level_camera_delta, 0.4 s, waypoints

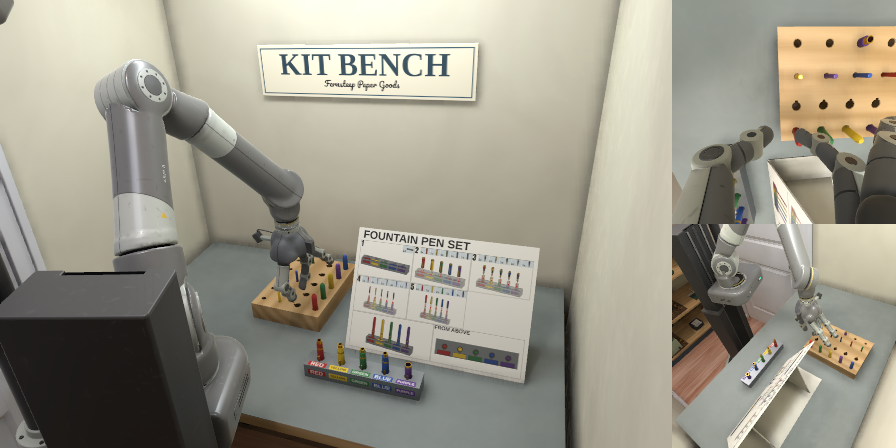R -147 749 1123, 2 100 5, 46 -5 89, 28, tips 0 -26 175, 30 122 159, 0 25 178, -30 124 157. Base. Camera 875, -3 45 89, 100 6 0

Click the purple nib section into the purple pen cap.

R454506611501576499499t500500500i500503497m500500500r500500500 B500500500
